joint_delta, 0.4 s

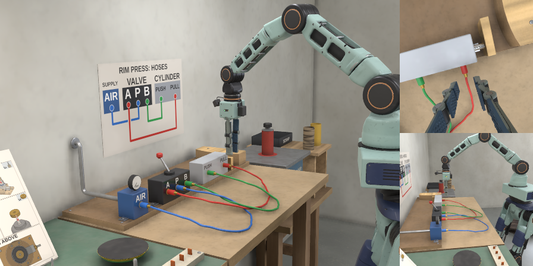R joints 28 47 -3 79 3 52 -18, 545 -302 126, 2 -2 -100, -25 -97 1, 34. Torso joints 432. Base. Camera 155 1370 511, 29 -94 -19, -96 -29 -2

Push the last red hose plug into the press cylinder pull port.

R516357497645498503476500 B500500500
